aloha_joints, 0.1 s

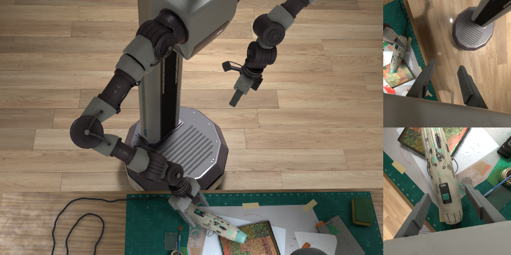R joints 10 74 -39 111 -31 -27 85, 464 -393 50, 55 11 -83, 19 -98 -1, 79. L joints 127 2 -110 122 -40 20 -129, 327 -82 296, -11 -21 -97, -27 95 -17, 50. Torso joints 744. Camera 800 -924 1614, -32 42 -85, 73 68 6
[2.208, 0.032, -1.927, 2.134, -0.703, 0.346, -2.256, 0.48, 0.175, 1.284, -0.673, 1.934, -0.542, -0.473, 1.486, 0.76, 0.744]

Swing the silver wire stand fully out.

[2.123, 0.057, -1.941, 2.109, -0.666, 0.273, -2.204, 0.14, 0.185, 1.235, -0.680, 1.883, -0.528, -0.474, 1.438, 0.76, 0.744]
